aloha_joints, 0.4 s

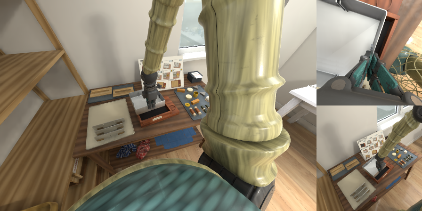R joints 154 5 -3 130 -11 -22 102, 562 -273 140, 3 -1 -100, -99 14 -3, 3. Torso joints 581. Head -33 46. Camera 119 -45 650, 59 -38 -72, -54 -84 0
[2.688, 0.095, -0.059, 2.274, -0.185, -0.385, 1.786, 0.03, 0.581, -0.570, 0.798]

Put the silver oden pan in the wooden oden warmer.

[2.723, 0.055, -0.108, 2.384, -0.197, -0.260, 1.778, 0.00, 0.581, -0.568, 0.798]
